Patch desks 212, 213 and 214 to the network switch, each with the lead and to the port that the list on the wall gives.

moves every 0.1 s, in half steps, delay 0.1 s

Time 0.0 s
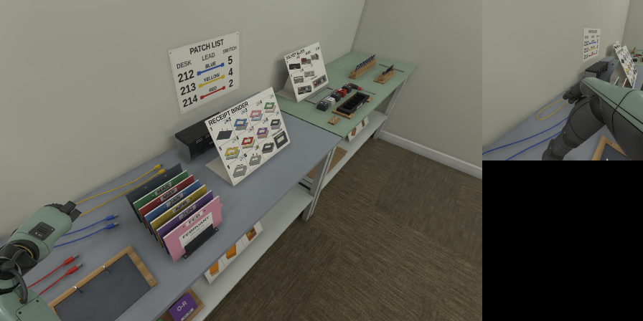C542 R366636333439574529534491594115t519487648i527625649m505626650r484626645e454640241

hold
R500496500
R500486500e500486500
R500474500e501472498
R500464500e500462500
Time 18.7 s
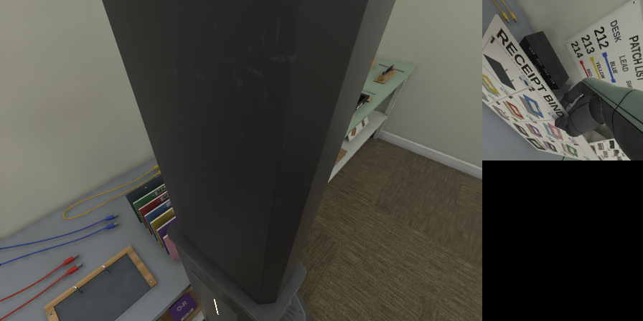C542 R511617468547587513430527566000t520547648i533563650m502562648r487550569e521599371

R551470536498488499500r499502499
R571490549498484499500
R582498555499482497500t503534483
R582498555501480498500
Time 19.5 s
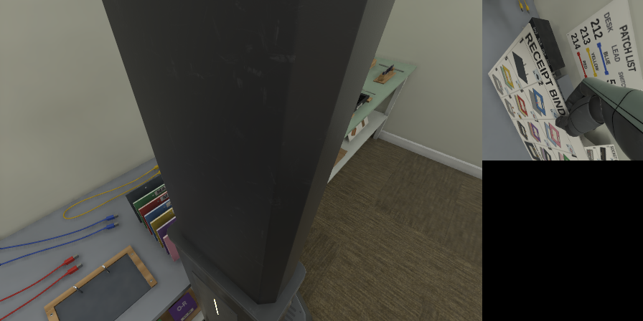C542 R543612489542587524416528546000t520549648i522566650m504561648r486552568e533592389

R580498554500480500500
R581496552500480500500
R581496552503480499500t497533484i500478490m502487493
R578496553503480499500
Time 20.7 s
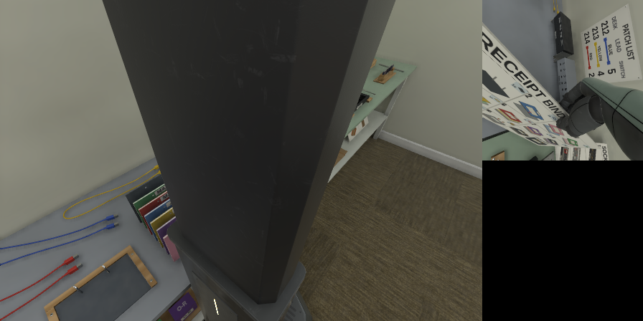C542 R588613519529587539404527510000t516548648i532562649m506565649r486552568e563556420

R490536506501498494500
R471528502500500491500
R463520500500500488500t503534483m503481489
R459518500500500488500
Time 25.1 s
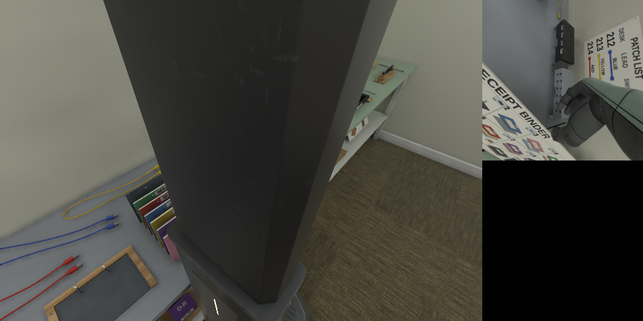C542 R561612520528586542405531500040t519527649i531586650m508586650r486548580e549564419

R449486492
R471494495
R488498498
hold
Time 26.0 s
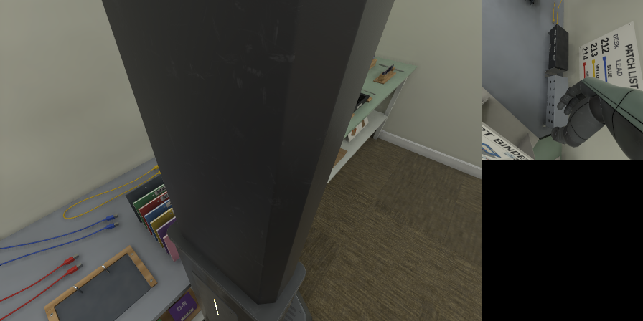C542 R549609518528586542405531500040t519527649i531586650m508586650r486548580e543568418

Rt500478502i496524502m499474476
Rt501471501i493529501m499468453
Rt501472498i494523498m500478453
Rt500481496i493516496m501494468
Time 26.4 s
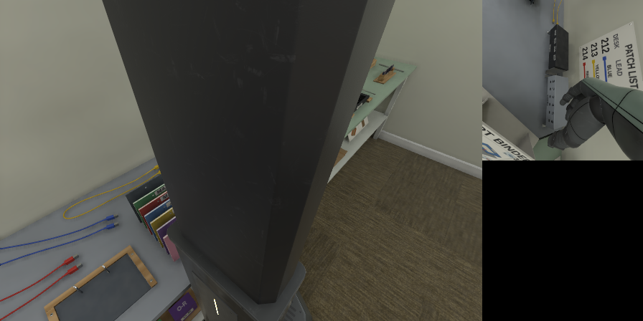C542 R549609518528586542405531500059t519506651i527609652m507559623r486548580e543568418

Rt500490497m501500486
Rm501500494
hold
Rm500500499
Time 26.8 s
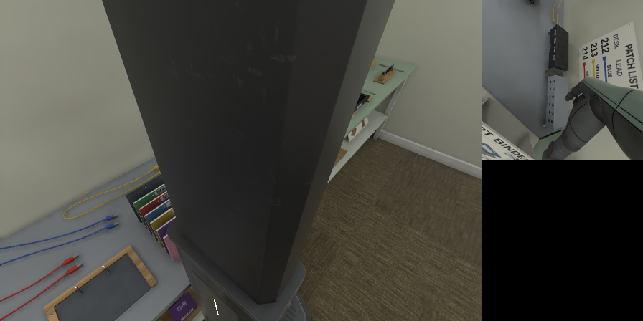C542 R549609518528586542405531500082t520487647i520625648m508552590r486548580e543568418

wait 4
R489504487496500503500t500509502i500491502
R474510472492500507500t500513502i500487502
R457516458488502509500t500514501i500486501
R448520446484502512500t500512500i500489500
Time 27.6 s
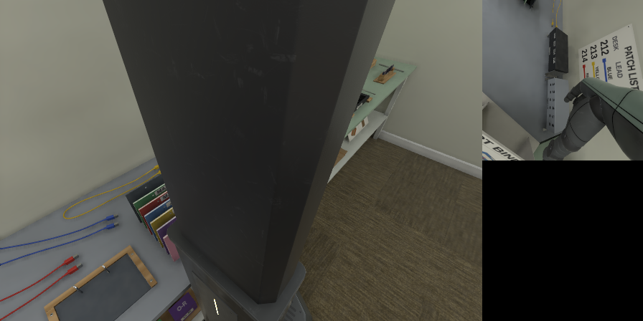C542 R546610515526588539404528499071t520495649i520617650m508552590r486548580e542569416

R442522440481502514500t500510500i500490500
R440524439480502516500t500508499i500490495
R440526439478502515500t500509493i500489489
R440526439478502515500t501511484i501490484
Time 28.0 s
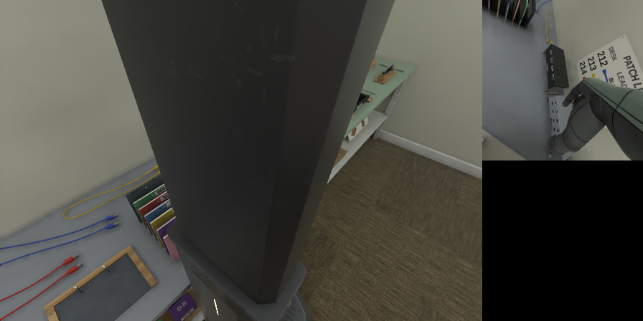C542 R533615502517595527402518498049t520509649i520601649m508552590r486548580e538576411

R438526438480502516500t501509484i502491486
R439526436480504516500t501506488i502492492
R441524437480504516500t501506494i501497497
R440524439480502516500t501505497i501498499
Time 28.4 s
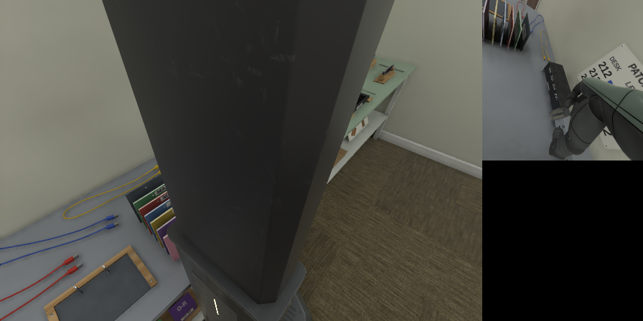C542 R519621488506599512400506498030t521521632i522588631m508552590r486548580e535582404

R444524441480502516500i500498500
R450524447481502514500i500498500
R461518460485500510500t500502500
R473512474492500507500i500498499
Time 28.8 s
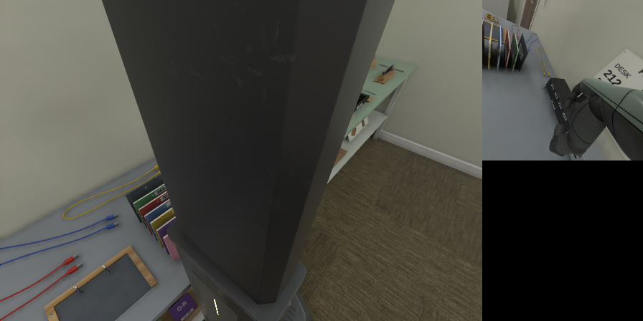C542 R506627474495600497400495500023t522526629i522585631m508552590r486548580e531587397

R487506486495502504500t500504499i501496499m500500497r500500498
Rt500501500i500501500m500501500r501500500
Ri500502500m500500501
Rr500500501
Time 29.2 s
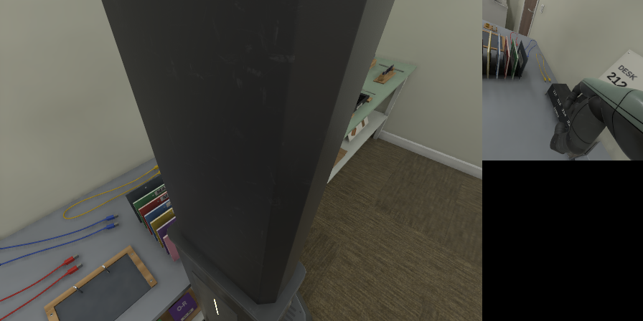C542 R502628470492599493400492501019t522529628i523582630m508553588r486548579e530588395

hold
hold
B500500501
B500500505
B501500511
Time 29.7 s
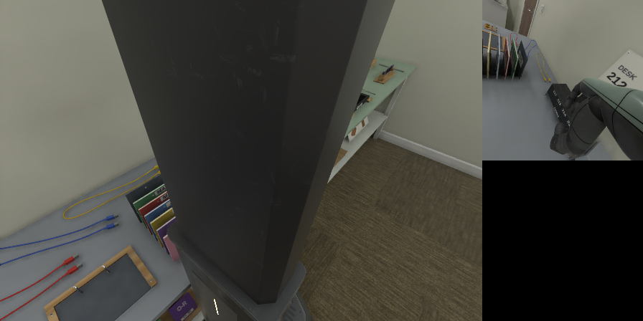C542 R501628470491599493400491501021t522528629i523585630m508552590r487548580e530588395

B501500517
B502500523
R498500499 B502500528
B502500533
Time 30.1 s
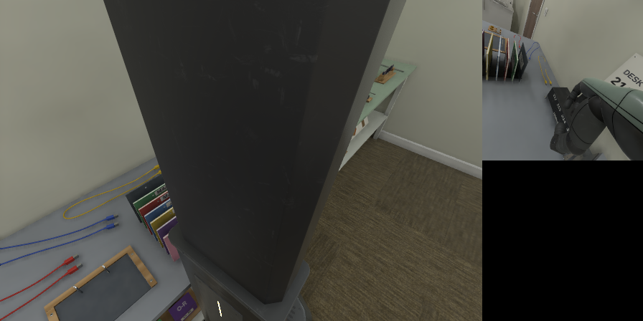C542 R493628470492599492401491495021t522528629i523585630m508552590r487548580e527588396

R498500499500498500500 B502500538
B503500543
B503500547
B504500551
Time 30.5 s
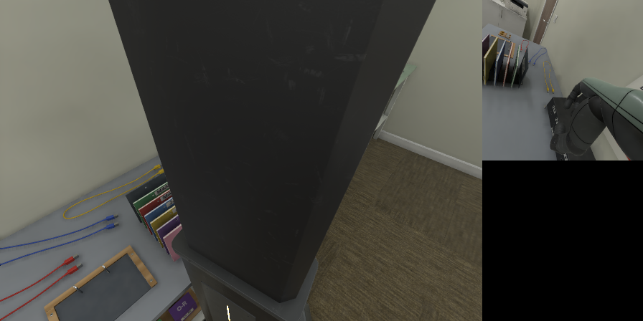C542 R476628467493599491402491482021t522528629i523585630m508552590r487548580e520588398

B504500555
B504500558
R498500499 B504500561
B504500563
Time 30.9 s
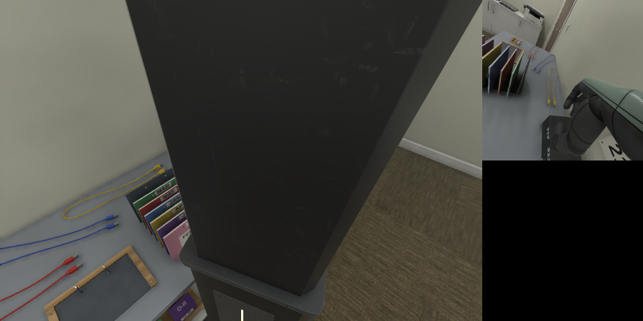C542 R453628460495599490407491465021t522528629i523585630m508552590r487548580e508588400

B504500565
B504500566
B505500567
B505500568
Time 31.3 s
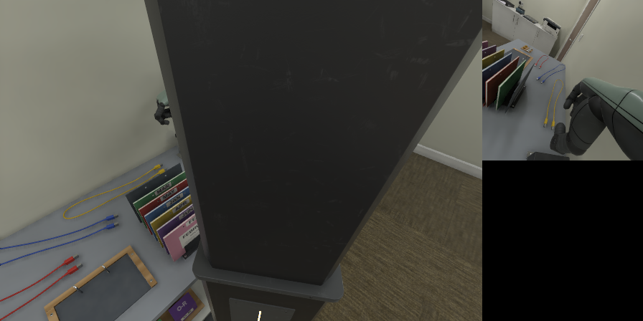C542 R428628447497599489416491447021t522528629i523585630m508552590r487548580e495588399

B504500568
B504500568
B505500567
B505500565
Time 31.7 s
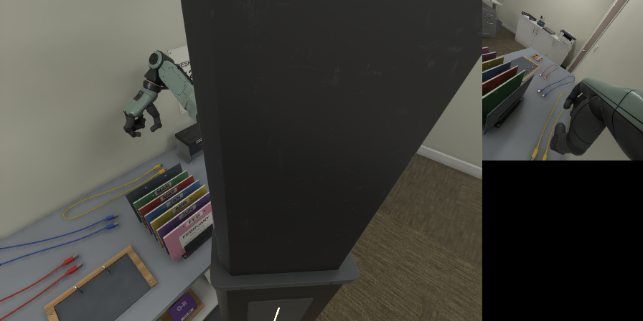C542 R406628428499599489429491430021t522528629i523585630m508552590r487548580e481588395

B504500564
B504500561
B504500558
B504500555
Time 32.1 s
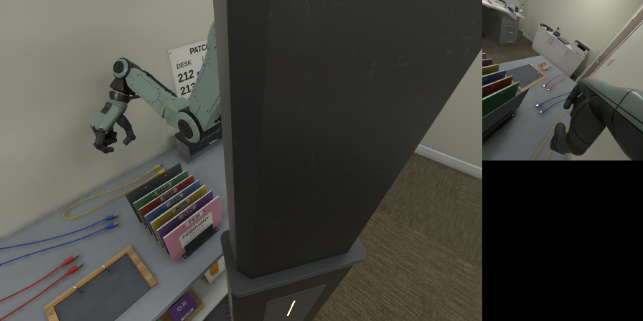C542 R390628407501599489444492418021t522528629i523585630m508552590r487548580e469588389

B503500552
B503500547
B503500543
R502500501 B503500538
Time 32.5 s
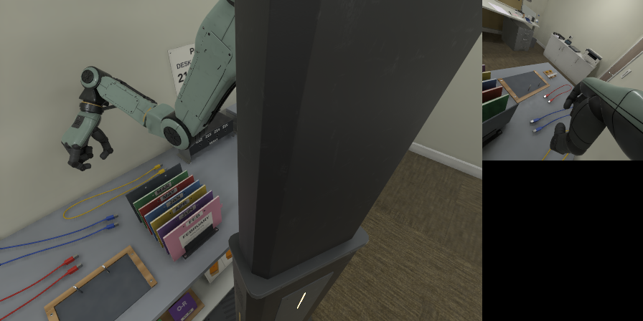C542 R380628387503599489458492410021t522528629i523585630m508552590r487548580e461588382

B503500533
B502500528
B501500523
B501500518
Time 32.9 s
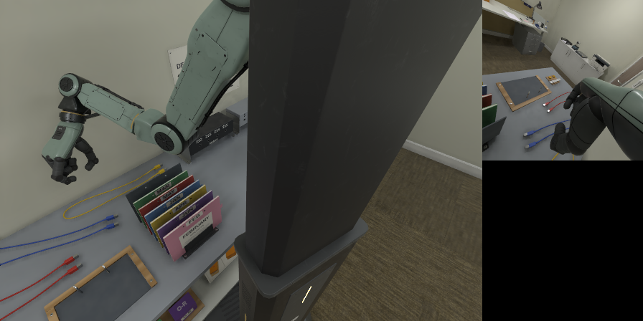C542 R375628375504599490467491406021t522528629i523585630m508552590r487548580e456588377

R501498503 B501500512
B501500506
hold
hold
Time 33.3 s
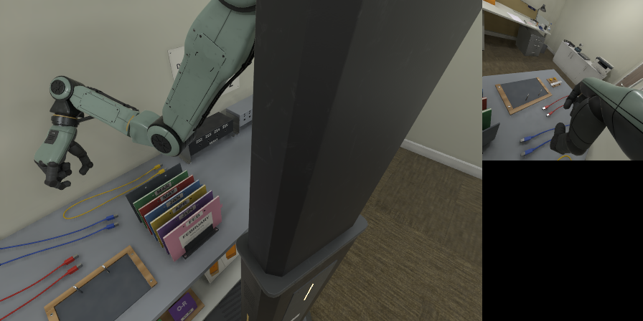C542 R373628371504599490470492405021t522528629i523585630m508552590r487548580e454588375

hold
hold
R501512507497504489500
R502524517494510478500
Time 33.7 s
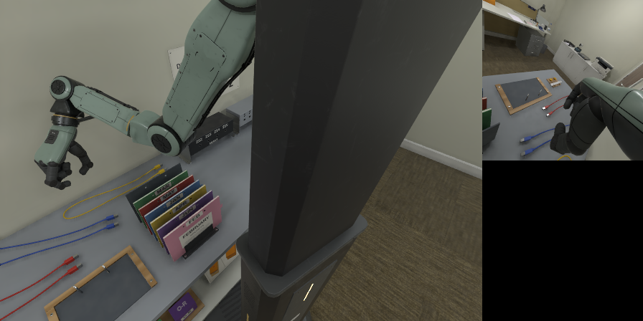C542 R374629371505599489469491405021t522528629i523585630m508552590r487548580e454588375

R500532525493512471500
R499536527494512467500
R501534523493512468500
R503528520493512475500
